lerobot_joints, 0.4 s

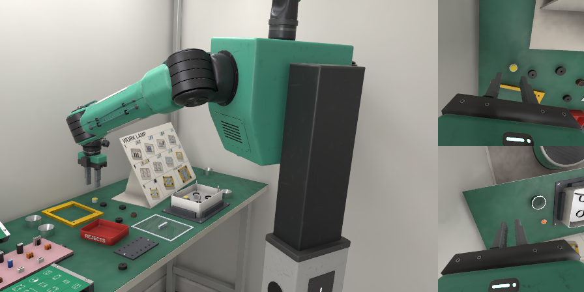R joints 85 46 -107 90 -94 69 -165, 624 -300 180, 0 0 -100, -49 87 0, 16. L joints 61 27 -72 47 68 -76 -42, 742 322 81, 0 0 -100, -87 -49 0, 38. Torso joints 799. Base. Camera -769 688 635, 82 -51 -24, -52 -85 6
{"right_j1.pos": 84.6, "right_j2.pos": 46.3, "right_j3.pos": -107.3, "right_j4.pos": 89.5, "right_j5.pos": -94.3, "right_j6.pos": 68.8, "right_j7.pos": -165.0, "right_grip.pos": 15, "left_j1.pos": 61.2, "left_j2.pos": 27.4, "left_j3.pos": -71.5, "left_j4.pos": 47.1, "left_j5.pos": 68.4, "left_j6.pos": -75.8, "left_j7.pos": -42.3, "left_grip.pos": 35, "t1.pos": 798.7, "forward.pos": 0.0, "left.pos": 0.0, "turn_left.pos": 0.0}

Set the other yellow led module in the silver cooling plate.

{"right_j1.pos": 84.6, "right_j2.pos": 46.3, "right_j3.pos": -107.3, "right_j4.pos": 89.5, "right_j5.pos": -94.3, "right_j6.pos": 68.8, "right_j7.pos": -164.9, "right_grip.pos": 15, "left_j1.pos": 59.3, "left_j2.pos": 25.8, "left_j3.pos": -71.5, "left_j4.pos": 44.6, "left_j5.pos": 67.5, "left_j6.pos": -73.1, "left_j7.pos": -43.0, "left_grip.pos": 35, "t1.pos": 798.7, "forward.pos": 0.0, "left.pos": -0.2, "turn_left.pos": 0.0}
